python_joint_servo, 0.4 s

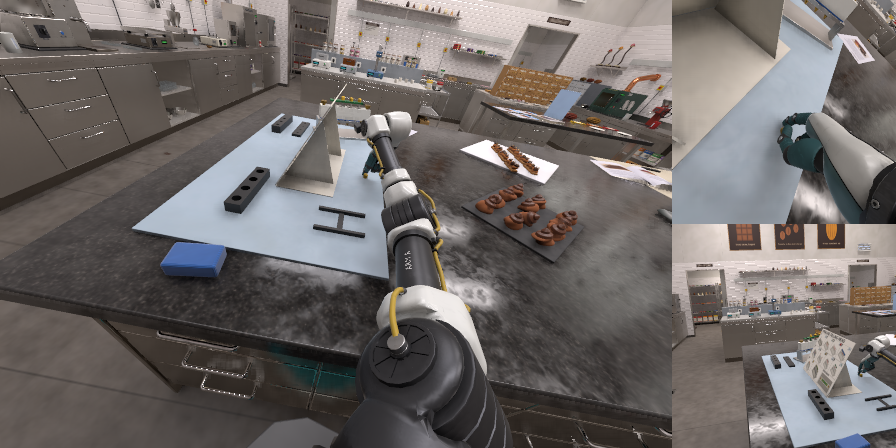R joints 55 72 51 40 -87 22, 365 -798 31, -3 19 -98, 45 -87 -18, 0, tips 33 78 95, 29 110 122, 6 40 64, -10 37 59, -22 37 55. Torso joints 206. Base. Head -58 34. Camera 122 -82 408, 33 -70 -63, -84 -53 14
arm.servo_j([0.953, 1.248, 0.885, 0.701, -1.526, 0.380])
arm.gripper.move(0.000)
arm.move_thumb(0.033, 0.078, 0.095)
arm.move_index(0.029, 0.110, 0.122)
arm.move_middle(0.006, 0.040, 0.064)
arm.move_ring(-0.010, 0.037, 0.059)
arm.move_little(-0.022, 0.037, 0.055)
torso.move(0.206)
base.move(0.000, 0.000, 0.000)
head.move(-1.016, 0.599)

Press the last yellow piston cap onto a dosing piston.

arm.servo_j([1.017, 1.238, 0.888, 0.632, -1.518, 0.357])
arm.move_thumb(0.033, 0.078, 0.094)
arm.move_little(-0.021, 0.037, 0.055)
